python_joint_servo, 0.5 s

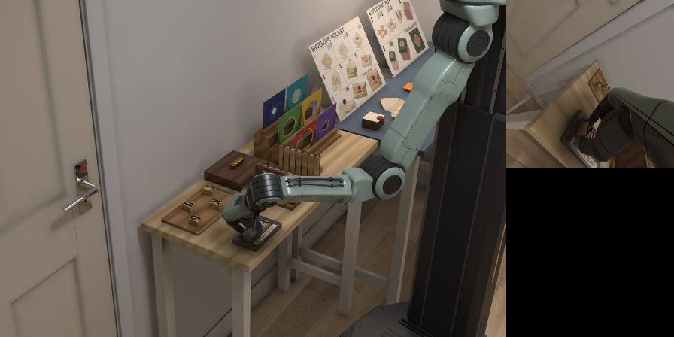R joints 19 23 80 -43 -102 38, 521 -300 38, -47 -4 -88, 22 -97 -8, 14, tips 20 34 148, 21 80 150, 8 54 76, -14 52 67. Torso joints 658. Base. Camera 1650 863 1181, -60 -62 -50, -72 70 1
arm.servo_j([0.335, 0.406, 1.404, -0.744, -1.779, 0.657])
arm.gripper.move(0.014)
arm.move_thumb(0.020, 0.034, 0.148)
arm.move_index(0.021, 0.080, 0.150)
arm.move_middle(0.008, 0.054, 0.076)
arm.move_ring(-0.014, 0.052, 0.067)
torso.move(0.658)
base.move(0.000, 0.000, 0.000)

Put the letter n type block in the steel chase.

arm.servo_j([0.326, 0.393, 1.406, -0.772, -1.751, 0.687])
arm.gripper.move(0.000)
arm.move_thumb(0.020, 0.041, 0.147)
arm.move_index(0.021, 0.072, 0.148)
arm.move_middle(0.008, 0.053, 0.076)
